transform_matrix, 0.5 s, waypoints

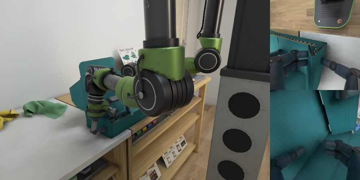R 435 -10 25, 32 59 -74, 34 66 67, 43, tips 0 -31 130, 12 29 131, -12 29 131. L 350 103 36, 0 -43 -90, 1 90 -43, 26, tips 0 21 126, 12 -22 129, -12 -23 129. Base. Camera -161 576 436, 58 -75 -32, -79 -61 -1
right matrix: -0.885 0.337 0.321 0.435 0.466 0.659 0.591 -0.010 -0.012 0.672 -0.740 0.025; gripper: 0.043; thumb: 0.000 -0.031 0.130; index: 0.012 0.029 0.131; middle: -0.012 0.029 0.131
left matrix: -1.000 0.011 0.000 0.350 0.010 0.902 -0.433 0.103 -0.005 -0.433 -0.902 0.036; gripper: 0.026; thumb: 0.000 0.021 0.126; index: 0.012 -0.022 0.129; middle: -0.012 -0.023 0.129
base: 0.000 0.000 0.000

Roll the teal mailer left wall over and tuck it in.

right matrix: -0.884 0.340 0.321 0.433 0.467 0.647 0.602 -0.011 -0.003 0.682 -0.731 0.015; gripper: 0.060; thumb: 0.000 -0.051 0.134
left matrix: -1.000 0.011 -0.004 0.352 0.012 0.900 -0.435 0.100 -0.001 -0.435 -0.900 0.028; gripper: 0.012; thumb: 0.000 0.016 0.126; index: 0.012 -0.018 0.128; middle: -0.012 -0.019 0.129
